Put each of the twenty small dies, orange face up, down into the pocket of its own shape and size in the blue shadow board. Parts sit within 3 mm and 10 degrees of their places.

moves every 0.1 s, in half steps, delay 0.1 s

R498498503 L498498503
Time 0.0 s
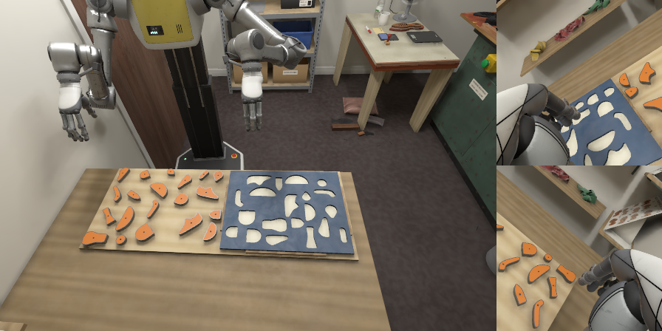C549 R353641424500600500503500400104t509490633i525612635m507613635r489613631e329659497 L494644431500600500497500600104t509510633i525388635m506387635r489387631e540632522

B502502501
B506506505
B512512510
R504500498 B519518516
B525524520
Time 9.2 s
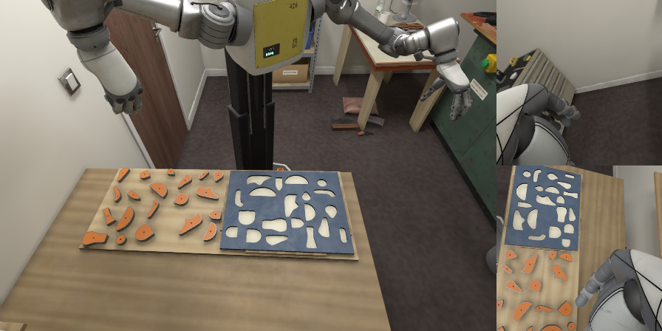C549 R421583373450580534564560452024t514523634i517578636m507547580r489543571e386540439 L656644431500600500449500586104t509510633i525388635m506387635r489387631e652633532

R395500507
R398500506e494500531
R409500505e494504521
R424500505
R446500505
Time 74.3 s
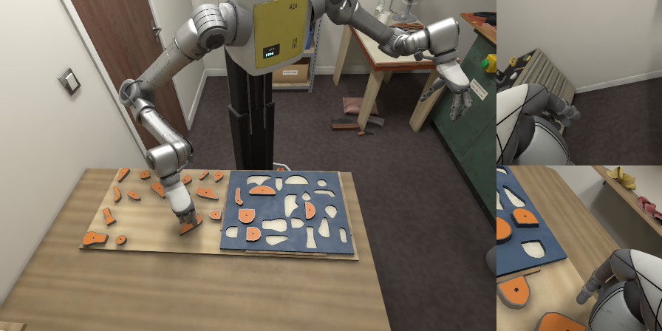C549 R441696363500600500545500410030t513519634i516583636m507547580r489544571e387637462 L656644431500600500449500586104t509510633i525388635m506387635r489387631e652633532

R500516503
R500532503
R499538502
R500536503
R500526503
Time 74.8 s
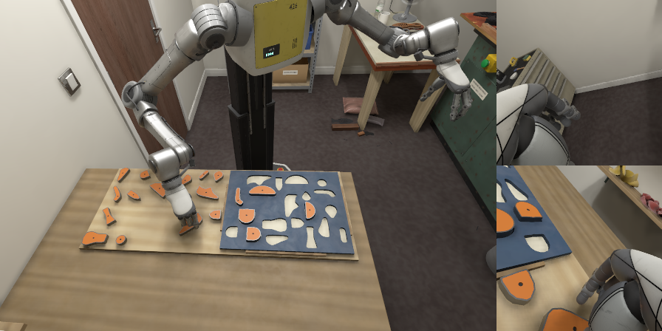C549 R441703363500600500545500410030t513519634i516583636m507547580r489544571e389641462 L656644431500600500449500586104t509510633i525388635m506387635r489387631e652633532

R499514502
R499506502
R500502503
hold
Rt500502500i500497500
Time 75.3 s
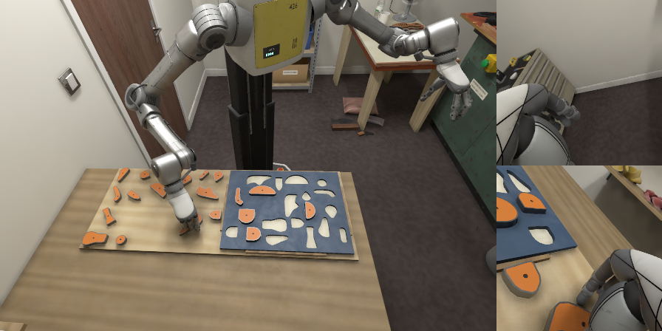C549 R441706363500600500545500410030t513519634i516583636m507547580r489544571e390642462 L656644431500600500449500586104t509510633i525388635m506387635r489387631e652633532

Rt501506500i500494500
Rt502509500
Rt501505500i500494500
Rt500499500
Rt500502499i500494499m500500499r500500499
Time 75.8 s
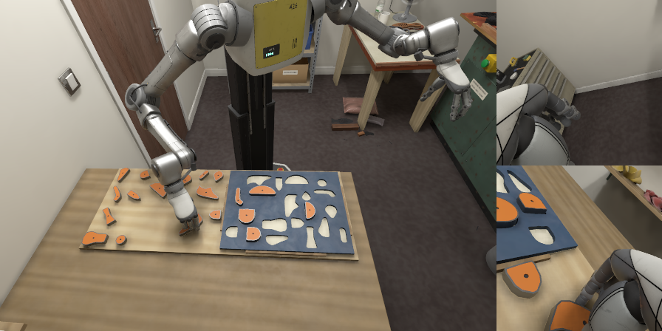C549 R441706363500600500545500410021t514525634i516577636m507547580r489544571e390642463 L656644431500600500449500586104t509510633i525388635m506387635r489387631e652633532

Rt500508498i501490497m500500497r500500497
Rt501512498i502488497m500500496
R499496502t500511498r500500497
R499490502t501512498i501489498m500500497r500500497
R499482502t501512498m500500497r500500497
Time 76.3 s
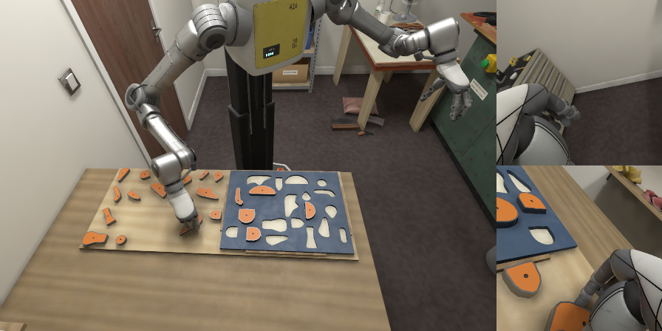C549 R441706363500600500545500410019t514525634i517574635m507547576r489544568e390642463 L656644431500600500449500586104t509510633i525388635m506387635r489387631e652633532

R500470503t501512497m500500497r500500497
R500462503t501512497m500500497r500501497
R504460505500494500500t501511497m500500497r500501497
R507466508500488500500t500511498i501488497m500500497r500501497
R514476515500482500500t500511498m500500497r500501497
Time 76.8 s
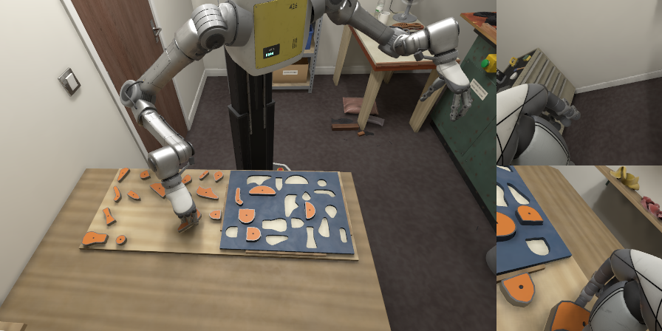C549 R441698363500600500547500412019t515526634i516574636m507547571r489545563e387638462 L656644431500600500449500586104t509510633i525388635m506387635r489387631e652633532

R520482520500476500500t501511498m500501497
R525488524500468500500t501512498r500501499
R528492526500462500500t501512497r499501499e479456474
R530494527500462500500t501512497e482456471
R528496529501462498500t501512497e482452464
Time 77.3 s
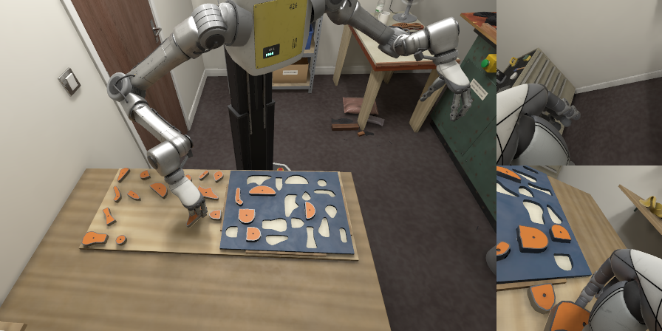C549 R448695369499600500569500428019t515526634i516574635m507548568r489546560e382628458 L656643431500600500449500586104t509510633i525388635m506387635r489387631e652633532

R528498529501462498500t500511498e484450461
R528498529500462500500t500511498
R530498527500462500500t500511498
R530498527501462498500t500512497
R530496527501462498500t500512497
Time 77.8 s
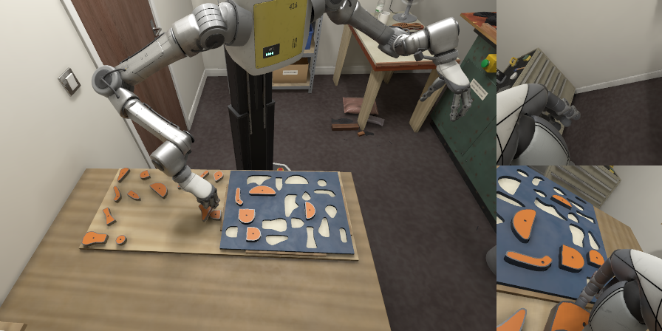C549 R455695376499600500590501456019t514525634i516574635m507548568r488546560e378616448 L656644431500600500449500586104t509510633i525388635m506387635r489387631e652633532

R530496527501462498500t500512497
R530498527501462498500t500512498
R530496527500460500500t500511498
R530496527500460500500t500511498
R530496527501462498500t500512497
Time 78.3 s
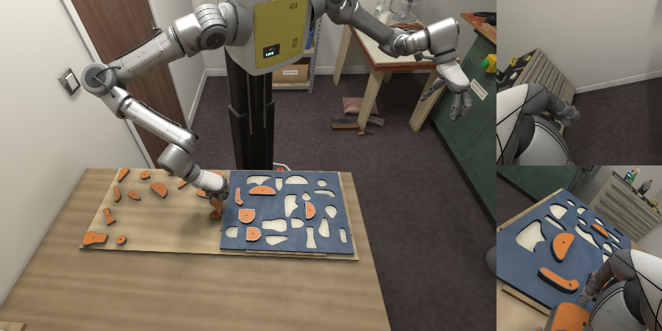C549 R464695383499600499600501494019t514526634i516574635m507548568r488546560e379607434 L656644431500600500449500586104t509510633i525388635m506387635r489387631e652633532

R531496528501462498500t500512497
R530498527500462500500t500512497
R530498527500462500500t500512498
R530496527500462500500t499511498
R530496527502462501500t499511498
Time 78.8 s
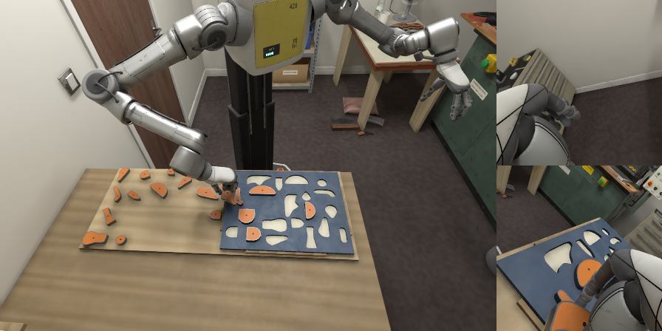C549 R471695389500600499597500525019t514526634i516574635m507548568r488546560e383608427 L656644431500600500449500586104t509510633i525388635m506387635r489387631e652633532

R530498527503462500500t499512497
R531498528501462498500t499512497
R531496528500462500500t499512497
R530496527500462500500t499512497
R530498527500462500500t499512498
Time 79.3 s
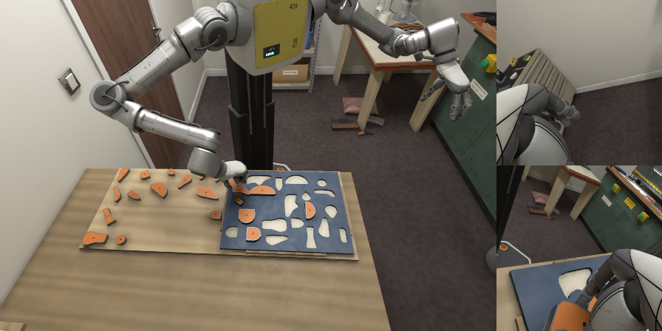C549 R480695396500600500582500558019t515526634i516574635m507548568r488546560e389613420 L656644431500600500449500586104t509510633i525388635m506387635r489387631e652633532

R528498529500462500500t499512498
R528498529502462501500t499511498
R530498527502462501500t499512497
R530496527500462500500t499512497
R530496527500462500500t499512497
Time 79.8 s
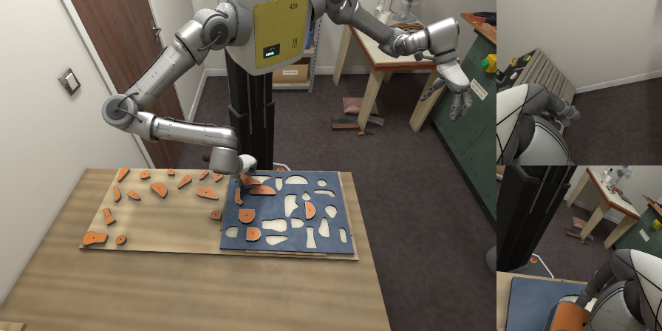C549 R488695404500600500553500585019t514526634i516574635m507548568r488546560e400622410 L656644431500600500449500586104t509510633i525388635m506387635r489387631e652633532

R530498527500464500500t499512497
R526500525500466500500t499512497
R523504522500470500500t498512497
R520510520500474500500t498511497
R514514515500482500500t498511498
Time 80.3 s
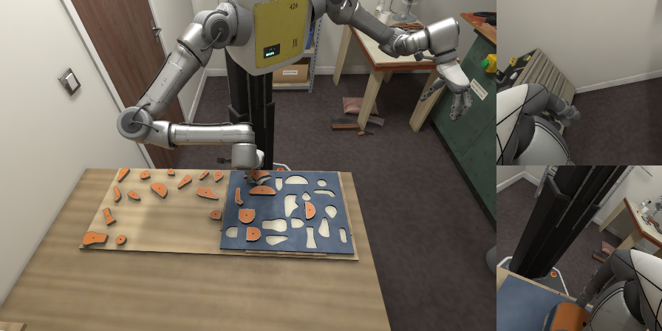C549 R495696409500600500528500596019t515526634i516574635m507548568r488546560e408628405 L656644431500600500449500586104t509510633i525388635m506387635r489387631e652633532

R507516510500488500500t498512498
R505516506500494500500t498512498
R502510504t498512497i502489497
R499502502500500500500t498512497
Rt498512497
